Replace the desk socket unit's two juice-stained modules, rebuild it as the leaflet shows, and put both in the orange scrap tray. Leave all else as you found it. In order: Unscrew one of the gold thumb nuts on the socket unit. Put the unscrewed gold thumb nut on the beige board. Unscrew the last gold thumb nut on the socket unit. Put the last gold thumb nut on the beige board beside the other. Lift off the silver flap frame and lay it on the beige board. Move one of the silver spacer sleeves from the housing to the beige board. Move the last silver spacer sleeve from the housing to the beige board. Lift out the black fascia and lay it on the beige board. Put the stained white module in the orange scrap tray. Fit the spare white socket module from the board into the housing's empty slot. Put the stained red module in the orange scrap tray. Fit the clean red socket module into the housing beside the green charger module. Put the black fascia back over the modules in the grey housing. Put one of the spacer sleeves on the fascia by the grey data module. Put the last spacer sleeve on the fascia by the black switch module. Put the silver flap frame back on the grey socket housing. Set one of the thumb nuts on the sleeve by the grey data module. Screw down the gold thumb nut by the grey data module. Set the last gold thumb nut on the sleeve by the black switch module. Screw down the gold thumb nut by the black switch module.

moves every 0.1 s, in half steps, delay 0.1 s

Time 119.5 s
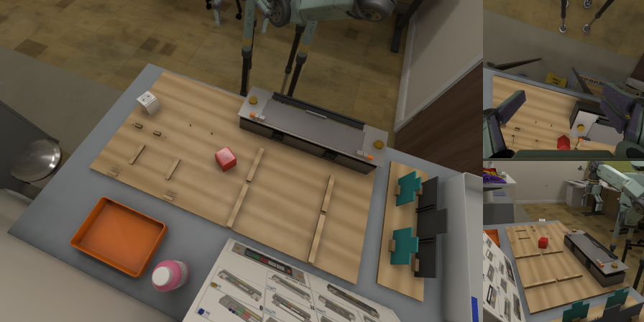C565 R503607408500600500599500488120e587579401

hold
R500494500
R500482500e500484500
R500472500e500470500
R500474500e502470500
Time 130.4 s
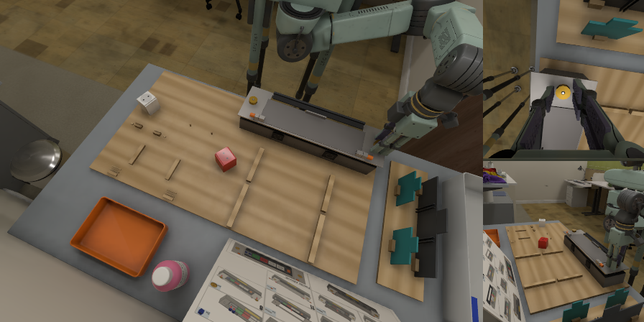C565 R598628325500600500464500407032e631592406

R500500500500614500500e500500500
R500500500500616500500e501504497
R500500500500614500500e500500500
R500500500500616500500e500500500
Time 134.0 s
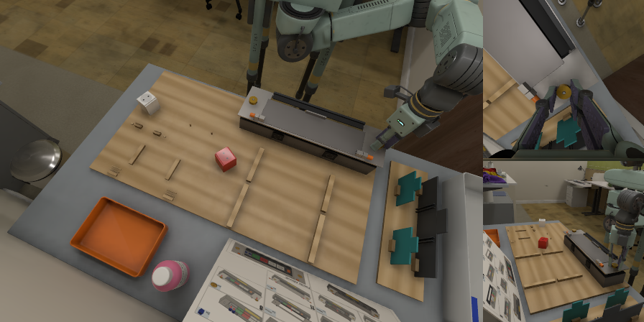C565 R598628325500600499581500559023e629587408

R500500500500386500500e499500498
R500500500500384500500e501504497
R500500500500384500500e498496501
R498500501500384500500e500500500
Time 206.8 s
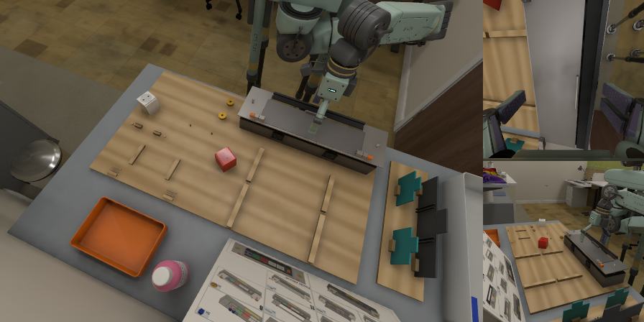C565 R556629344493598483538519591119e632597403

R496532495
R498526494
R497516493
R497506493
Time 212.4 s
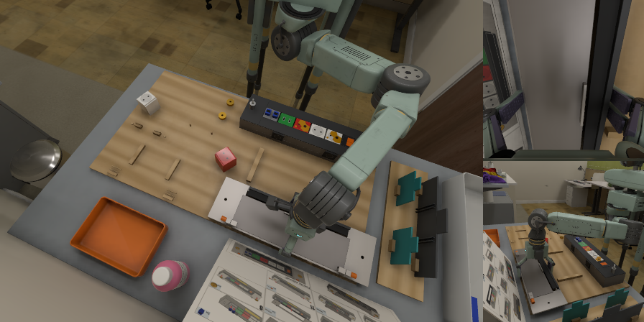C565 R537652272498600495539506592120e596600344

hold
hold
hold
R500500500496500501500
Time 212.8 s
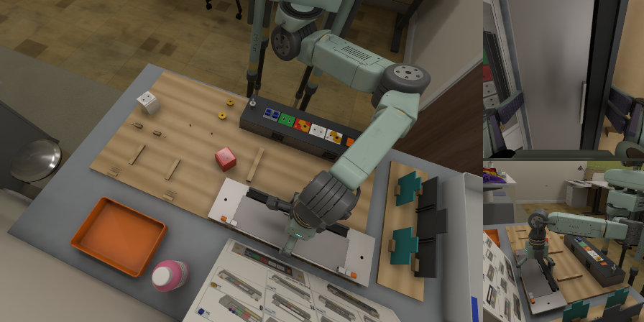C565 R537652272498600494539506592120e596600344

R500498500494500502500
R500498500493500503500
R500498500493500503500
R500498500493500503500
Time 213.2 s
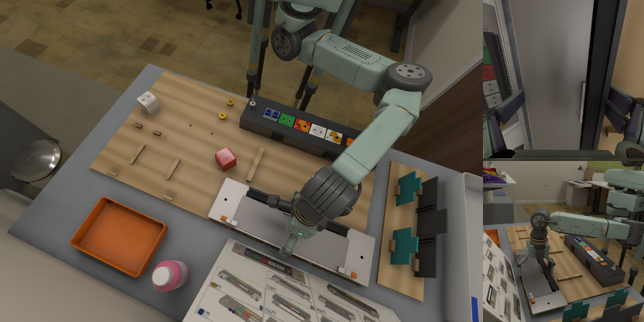C565 R537651273496600491539510592120e598600345

R500496500493500503500
R501492502494500502500
R503488503496500501500
R501480504
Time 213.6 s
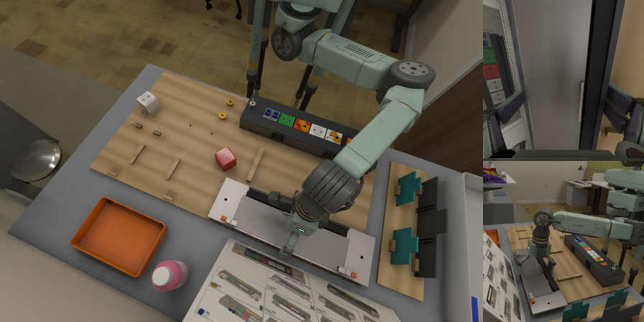C565 R537650273495599487539514591120e600600347

R501476502
R500468500
R503464503500500500460
R519460516502500499460
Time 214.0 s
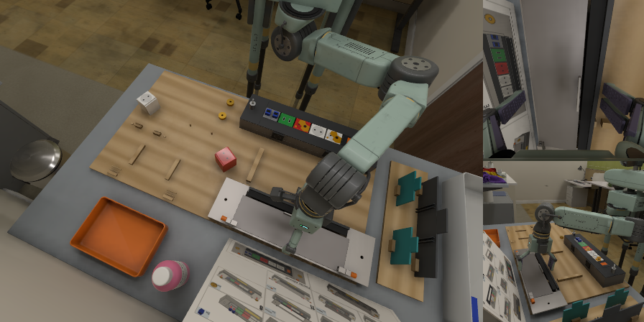C565 R537645273495599486539514591120e600597348

R540460532502500499460
R556464547504500499500
R567468558
R570468561506500498500
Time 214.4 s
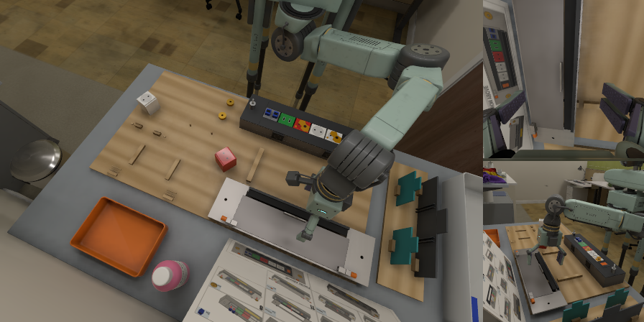C565 R546637281495599488539513591117e606593354

R572468560507500497460
R572468560508500499460
R573470562506500500460
R572470560506500498460
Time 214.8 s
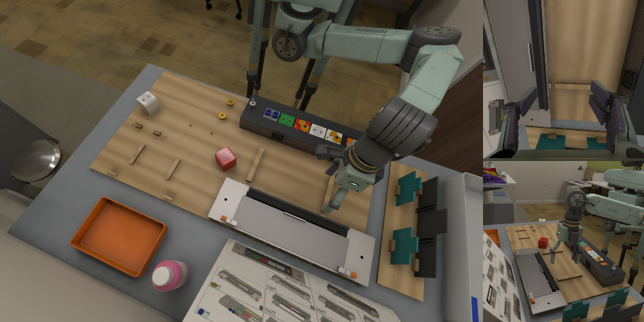C565 R561630293496600491539510592085e616591367

R573468562507500497460
R572468560507500497460
R572468560506500498468
R573470562506500498500
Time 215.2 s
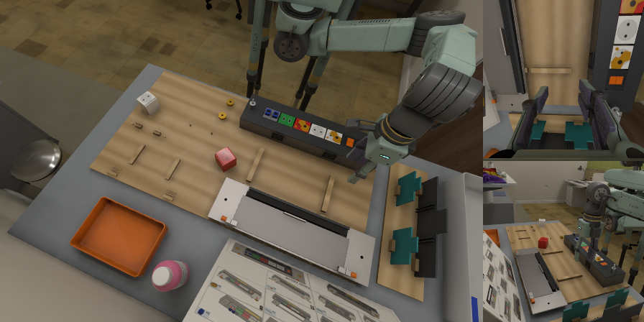C565 R576623306498600494539506592048e623590381

R570474561506500498500
R572490560506500498500e520498569
R570506559506500498500e513484579
R556520547506500498500e509486567
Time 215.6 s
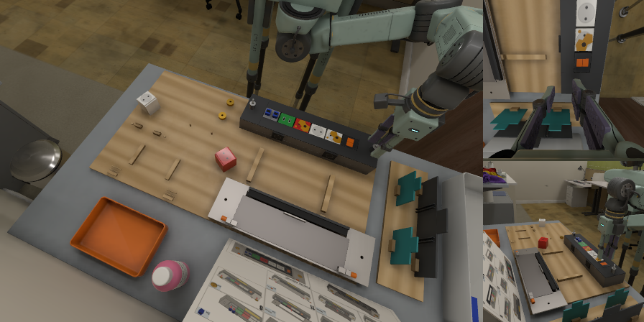C565 R591620319499600497539503592030e628589395

R537524531
R518524514504500499500
R506518504
R500510500
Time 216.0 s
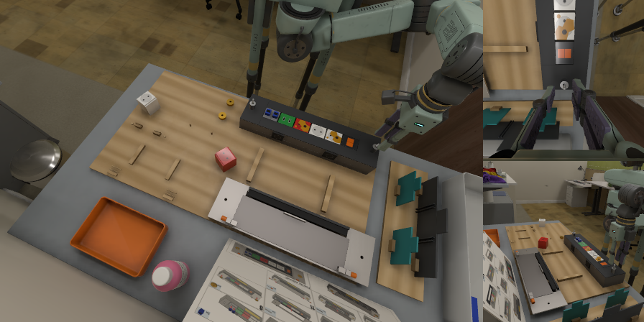C565 R598624325500600500539500592030e630589406

R500506500
hold
hold
hold
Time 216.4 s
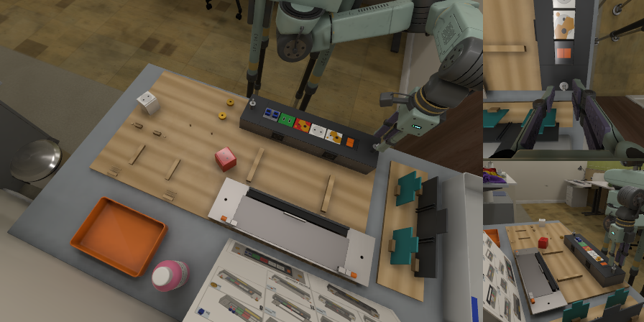C565 R598625325500600500539500592030e630590406

R500508500
R500518500
R500530500
R500536500
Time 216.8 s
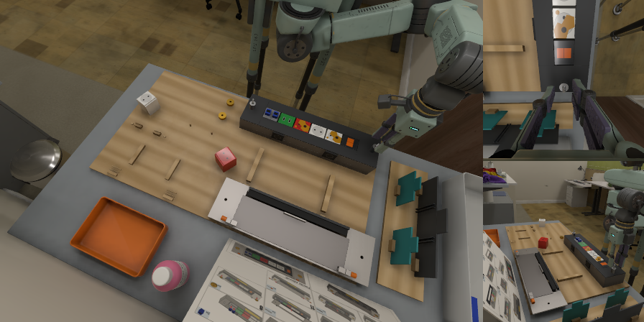C565 R598628325500600500539500592030e630590406

R500532500
R500524500
R500512500
hold
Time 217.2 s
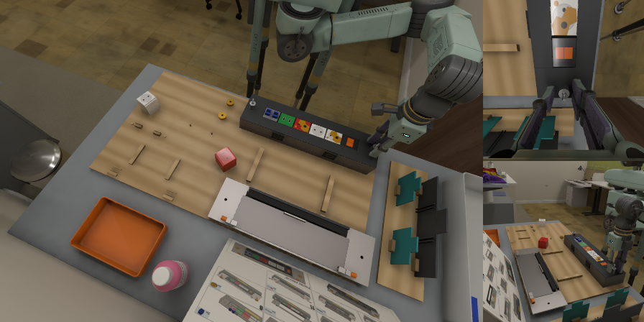C565 R598634325500600500539500592030e632594406

hold
R500500500500500500482
hold
hold
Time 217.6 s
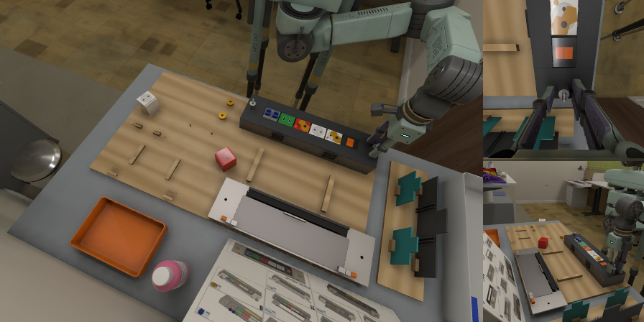C565 R598634325500600500539500592029e632594406

hold
hold
hold
hold
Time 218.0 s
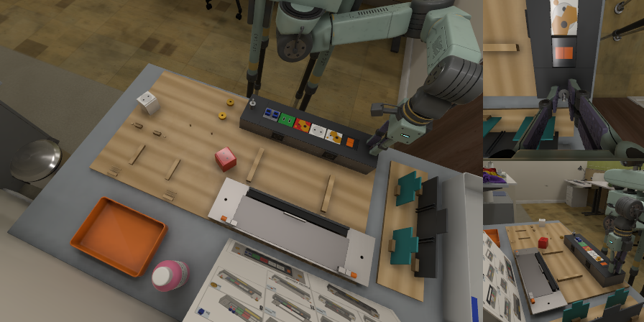C565 R598634325500600500539500592015e632594406

R500500500500500500496
hold
hold
hold
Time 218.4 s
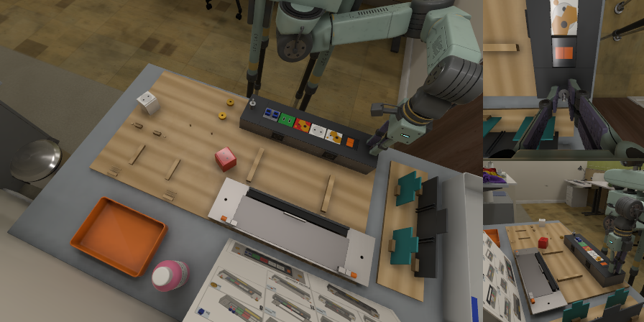C565 R598634325500600500539500592015e632594406

hold
R500490500
R500480500
R500468500
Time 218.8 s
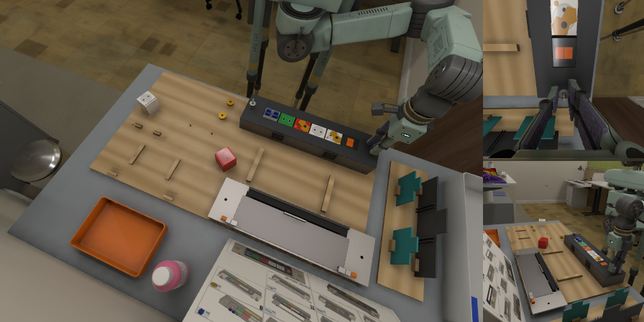C565 R598633325500600500539500592015e632594406

R500460500
R500456500
R496456501
R475460512
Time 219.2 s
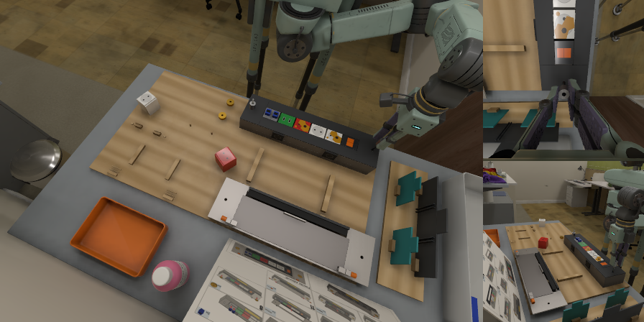C565 R598623325500600500539500592015e630589405

R450464521
R424474531
R405486536e493486492
R397496539e494492483
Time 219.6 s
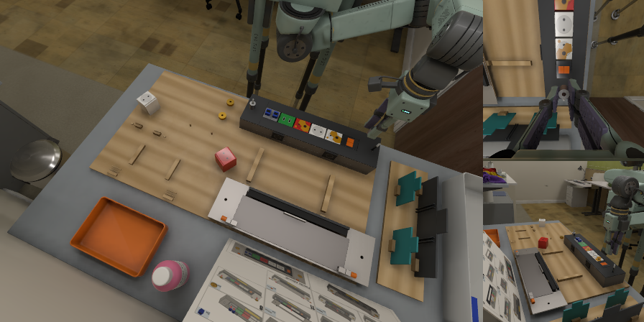C565 R586618330501600500539500592015e628585405

R398502541e494496474
R396504542e495500464
R396506542e490498457
R398506541e487498449
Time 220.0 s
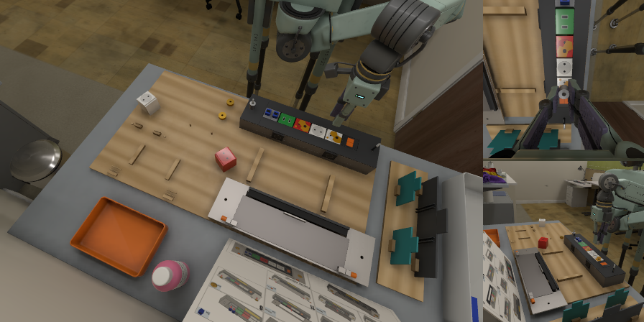C565 R565618338501600500539500592015e627583400

R398504541e483498438
R397504539e477498428
R395504540e467502414
R396504542501500502500e458486422
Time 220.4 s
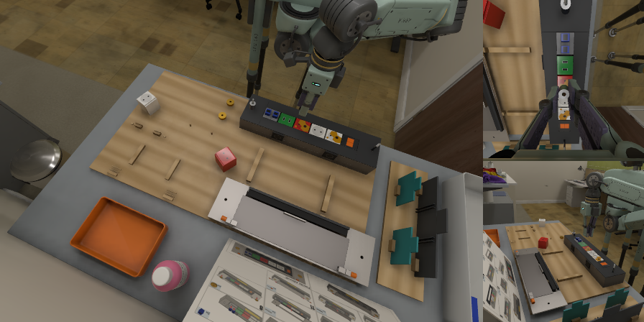C565 R544619347501600500539500592015e622582388

R396504542e447480424
R398504541e439482418
R395506540e426492406
R397506539e417496405
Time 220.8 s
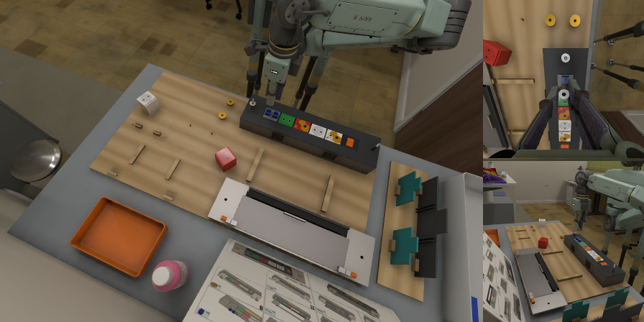C565 R522620356501600499539500592015e611578371

R398512541e403512398
R405530538e404520406
R412552533e406530416
R416566532e407528430
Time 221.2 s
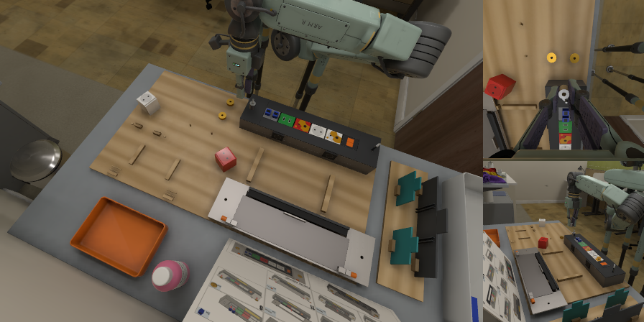C565 R502624364501600500539500592015e592579351

R420570532e405538436
R426570530e410530449
R433568526e415536455
R453554518e440542465
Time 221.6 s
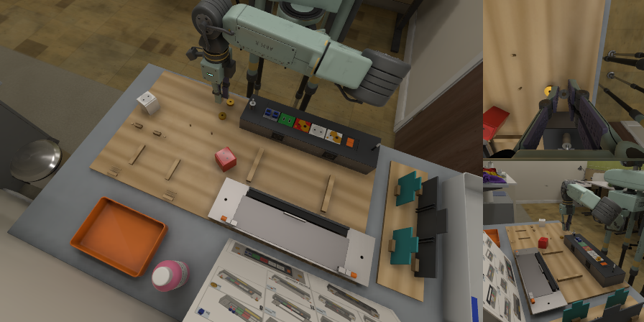C565 R486639370501600500539500592015e571585338

R472542511e461540476
R489528504
R496518501
hold
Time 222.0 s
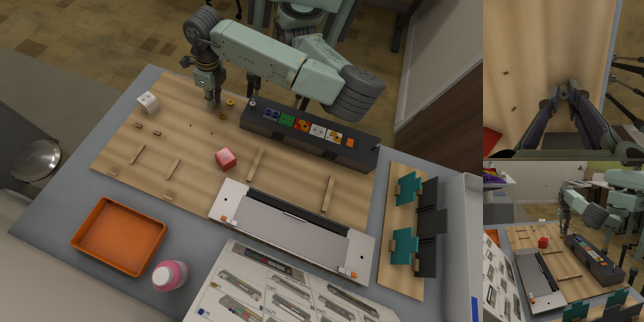C565 R481647372500600500539500592015e562591333

R500504500
hold
hold
R499500498500500500514
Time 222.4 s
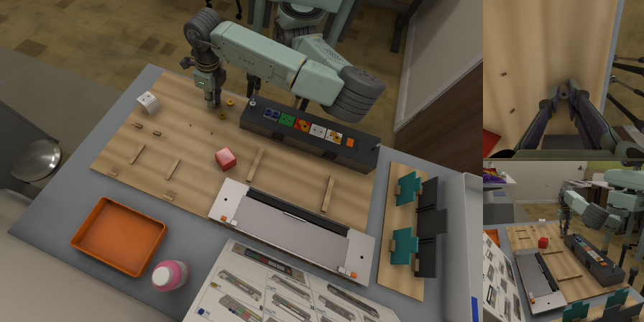C565 R481647372500600500539500592015e562592332

hold
hold
hold
hold
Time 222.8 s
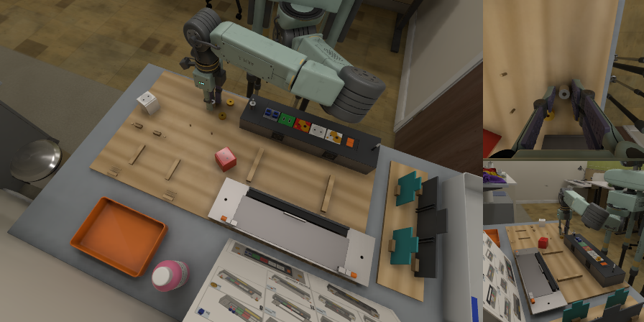C565 R481647372500600500539500592029e562592332

hold
hold
hold
R500484500
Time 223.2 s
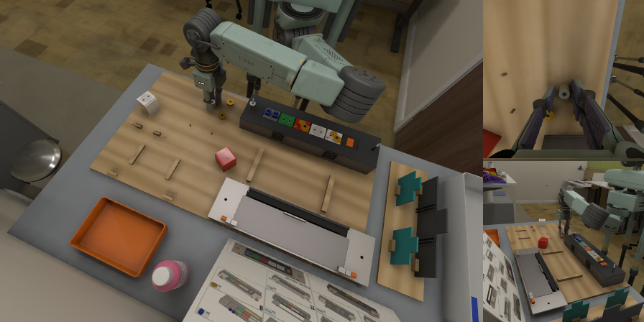C565 R481647372500600500539500592029e562592332

R504466499
R518448495
R534438489
R550428481
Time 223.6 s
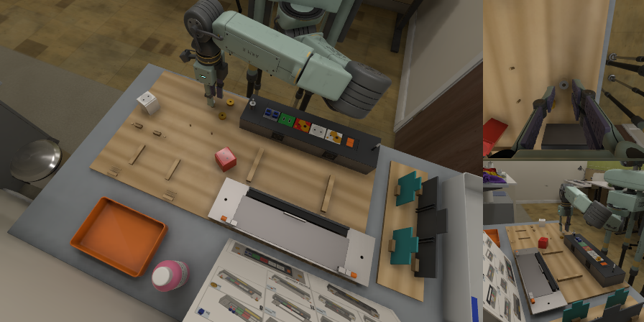C565 R483639371500600500539500592029e564590334

R560420477
R564420478
R566430477
R575458472e577504533
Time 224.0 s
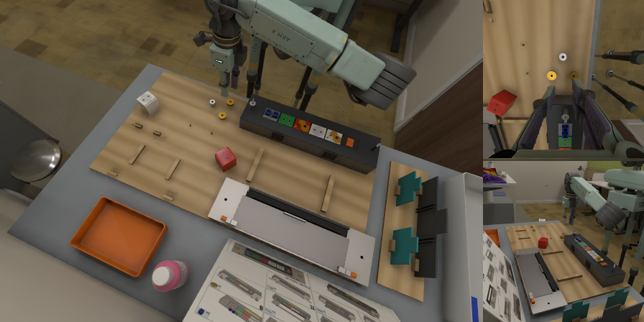C565 R496623367499600500539501592029e576588338

R580490469e592508544
R572516475e587508548
R551526483e568504543
R524526491e535500525
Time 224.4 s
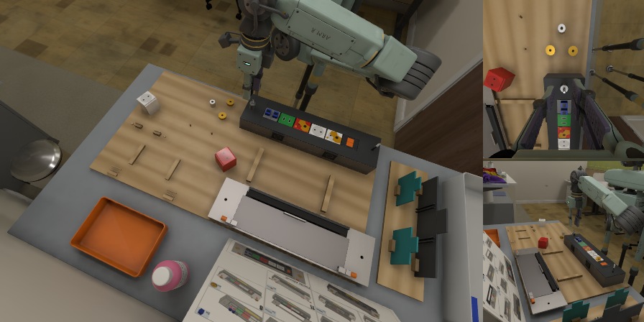C565 R512622361500600500539500592029e597590348

R509520496
hold
R500504500
hold
